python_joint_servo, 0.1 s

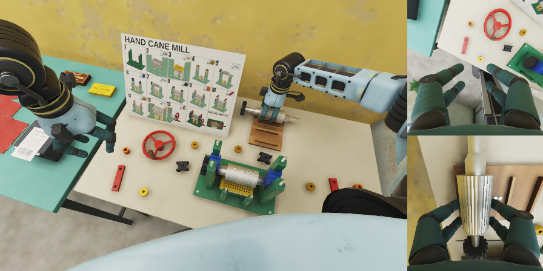R joints 64 57 -87 79 -101 69 53, 500 -362 43, 0 0 -100, -87 49 0, 45, tips 19 -30 130, 19 31 131, -19 31 130, -19 -30 130. L joints 101 57 -93 129 -81 91 -19, 364 168 276, -1 0 -100, -2 -100 0, 38, tips 18 27 131, 19 -27 131, -19 -27 131, -19 27 131. Torso joints 767. Base. Camera 121 -18 650, 48 -11 -87, -23 -97 0
right.servo_j([1.113, 0.993, -1.513, 1.381, -1.761, 1.201, 0.923])
right.gripper.move(0.045)
right.move_thumb(0.019, -0.030, 0.130)
right.move_index(0.019, 0.031, 0.131)
right.move_middle(-0.019, 0.031, 0.130)
right.move_ring(-0.019, -0.030, 0.130)
left.servo_j([1.757, 0.992, -1.614, 2.256, -1.420, 1.595, -0.324])
left.gripper.move(0.038)
left.move_thumb(0.018, 0.027, 0.131)
left.move_index(0.019, -0.027, 0.131)
left.move_middle(-0.019, -0.027, 0.131)
left.move_ring(-0.019, 0.027, 0.131)
torso.move(0.767)
base.move(0.000, 0.000, 0.000)

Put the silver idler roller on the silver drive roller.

right.servo_j([1.198, 1.069, -1.472, 1.506, -1.739, 1.325, 0.958])
right.gripper.move(0.030)
right.move_thumb(0.019, -0.003, 0.120)
right.move_index(0.019, -0.012, 0.111)
right.move_middle(-0.019, -0.012, 0.112)
right.move_ring(-0.019, 0.011, 0.112)
left.servo_j([1.758, 1.001, -1.614, 2.267, -1.421, 1.594, -0.321])
